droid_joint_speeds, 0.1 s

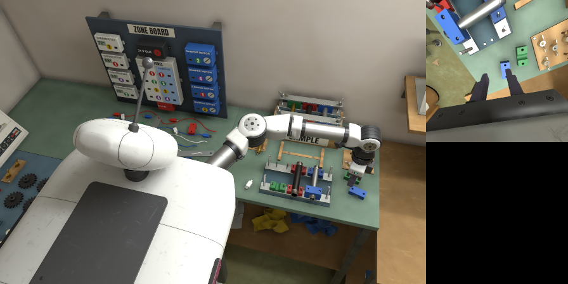R joints 23 101 97 65 77 89 16, 601 -529 961, -1 1 -100, 97 -23 -1, 37. Torso joints 645. Base. Camera -185 -329 2034, 60 24 -76, 29 -95 -8

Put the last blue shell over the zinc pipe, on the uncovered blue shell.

[0.36, -0.25, 0.11, -0.61, 0.14, -0.15, 0.44, 0.66, 0.000, 0.000, 0.000, 0.00]
